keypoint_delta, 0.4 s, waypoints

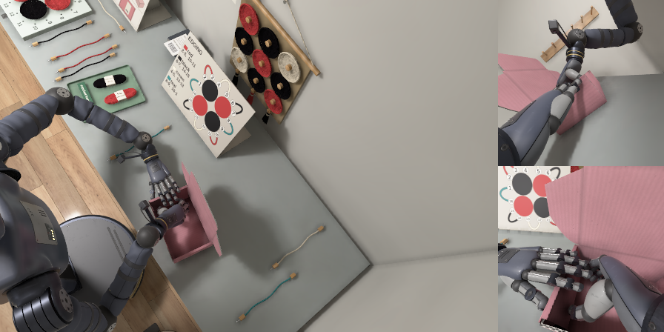R -79 1333 310, -19 85 49, 93 -1 37, 62, tips 12 7 124, 20 84 126, 4 84 125, -13 85 122, -28 87 109. L -112 1361 360, 33 78 -53, -35 62 70, 27, tips 57 -104 74, 26 -140 100, 4 -153 102, -18 -144 98, -40 -124 85. Camera 2169, 16 93 34, 99 -17 0

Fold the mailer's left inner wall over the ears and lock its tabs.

R494503514512499506484499496t512504501i503500500m500500500r500500500l500500500 L504509494495501502493509507t500500501i501502503m500499499r500500499l501506506
